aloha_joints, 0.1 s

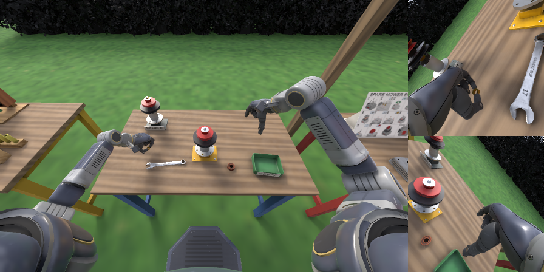R joints 52 68 -62 102 60 -85 17, 525 -207 1066, 0 0 -100, 94 34 0, 63, tips 15 -7 124, 15 100 125, 6 43 74, -10 40 66, -21 40 59. L joints 65 51 -79 71 69 -53 -34, 552 317 828, 0 0 -100, -86 51 0, 4, tips 18 -32 106, 18 -60 108, 6 -43 66, -10 -40 59, -21 -40 54. Torso joints 617. Base. Head 0 50. Camera 111 1 1473, 64 0 -77, 0 -100 0
[1.127, 0.883, -1.382, 1.243, 1.208, -0.933, -0.590, 0.05, 0.018, -0.032, 0.106, 0.018, -0.060, 0.108, 0.006, -0.043, 0.066, -0.010, -0.040, 0.059, -0.021, -0.040, 0.054, 0.908, 1.188, -1.078, 1.784, 1.044, -1.486, 0.294, 0.66, 0.015, -0.007, 0.124, 0.015, 0.100, 0.125, 0.006, 0.043, 0.074, -0.010, 0.040, 0.066, -0.021, 0.040, 0.059, 0.617, 0.000, 0.000, 0.000, 0.002, 0.874]

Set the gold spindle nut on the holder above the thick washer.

[1.137, 0.967, -1.366, 1.349, 1.221, -1.016, -0.478, 0.00, 0.018, -0.039, 0.103, 0.020, -0.051, 0.104, 0.006, -0.043, 0.064, -0.010, -0.041, 0.057, -0.021, -0.041, 0.053, 0.908, 1.189, -1.077, 1.783, 1.045, -1.487, 0.294, 0.66, 0.015, -0.007, 0.124, 0.015, 0.100, 0.125, 0.006, 0.043, 0.074, -0.010, 0.040, 0.066, -0.021, 0.040, 0.059, 0.616, 0.000, 0.000, 0.000, 0.002, 0.873]
